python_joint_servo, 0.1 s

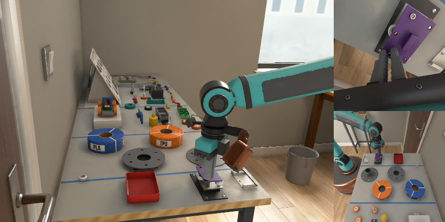R joints 9 -3 109 0 74 -147, 611 -83 64, 0 0 -100, -66 -75 0, 7. Base. Camera 818 615 494, -11 -94 -32, -99 10 4
arm.servo_j([0.150, -0.052, 1.901, 0.002, 1.289, -2.567])
arm.gripper.move(0.007)
base.move(0.000, 0.000, 0.000)

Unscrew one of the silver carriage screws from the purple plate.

arm.servo_j([0.151, -0.053, 1.900, 0.002, 1.292, -2.664])
arm.gripper.move(0.022)
